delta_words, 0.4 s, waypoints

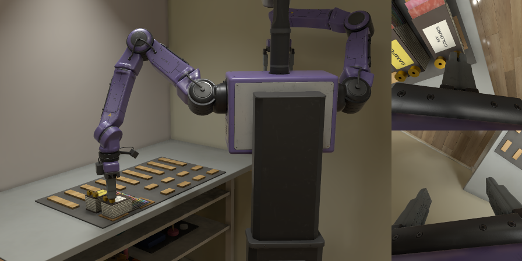R 337 216 1935, 0 100 0, -100 0 -1, 94. L -293 585 1494, 0 100 0, 32 0 -95, 3. Base. Camera 678, 0 24 97, 100 1 0

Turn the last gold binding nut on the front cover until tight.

R right 0 L right 0 ccw 60 open 3 B500500500
